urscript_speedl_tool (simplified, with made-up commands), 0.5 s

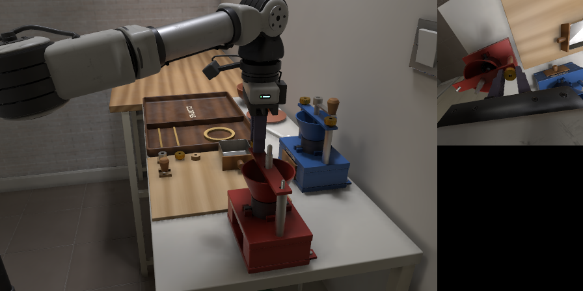R 70 305 641, 0 100 0, -6 0 100, 24. Camera 1328, 0 44 90, 100 1 0

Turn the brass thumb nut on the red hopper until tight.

speedl(in_tool([0.000, 0.000, 0.000, 0.00, 0.00, 0.99]), a=5)
rq_move(255)
